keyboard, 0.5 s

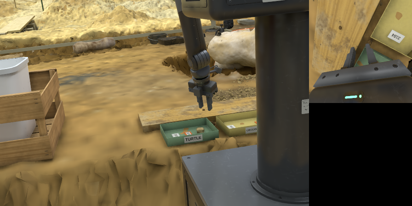R 170 447 1409, 10 95 31, 75 13 -65, 33. Camera 531, -3 28 96, 100 10 0

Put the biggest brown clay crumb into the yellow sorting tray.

> d13 f7 s8 k8 e18 j6
